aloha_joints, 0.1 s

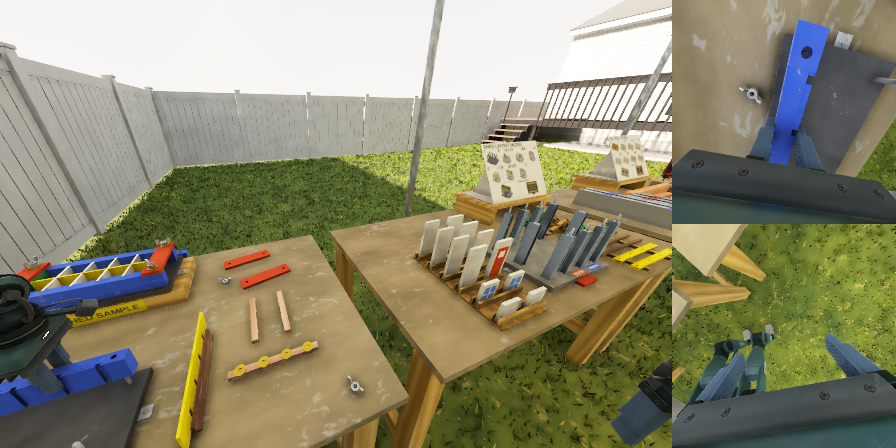R joints 142 93 -128 131 -82 102 -139, 299 -365 217, 0 0 -100, -2 -100 0, 110. L joints 119 105 -124 97 -98 87 -66, 292 582 94, -2 0 -100, -87 -50 2, 26. Torso joints 455. Base. Head 9 26. Camera 120 15 551, 89 14 -44, 15 -99 0
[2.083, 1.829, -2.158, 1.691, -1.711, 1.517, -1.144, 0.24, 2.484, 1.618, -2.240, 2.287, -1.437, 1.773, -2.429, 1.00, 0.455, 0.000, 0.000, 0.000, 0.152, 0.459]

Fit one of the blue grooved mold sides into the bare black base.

[2.054, 1.827, -2.194, 1.692, -1.722, 1.444, -1.135, 0.00, 2.483, 1.621, -2.240, 2.286, -1.439, 1.774, -2.432, 1.00, 0.455, 0.000, 0.000, 0.000, 0.152, 0.459]
